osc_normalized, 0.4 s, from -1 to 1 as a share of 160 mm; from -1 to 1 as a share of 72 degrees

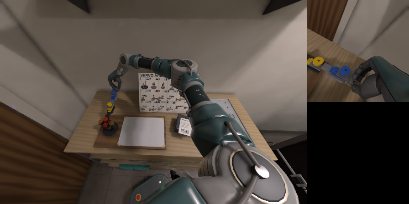R 706 -77 210, -4 6 -100, 62 78 3, 10, tips 15 32 125, 24 56 125, 6 58 125, -10 43 56, -22 42 51. Base. Head -29 50. Camera 123 -41 684, 56 -31 -77, -49 -87 0

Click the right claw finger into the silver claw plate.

[-0.001, -0.001, -0.012, 0.000, 0.000, 0.005, 1.00, 0.000, 0.000, 0.000, 0.000, 0.000, 0.000, 0.000, 0.000, 0.000, 0.000, 0.000, 0.000, 0.000, 0.000, 0.000, 0.000, 0.000, 0.000, 0.000, 0.000]
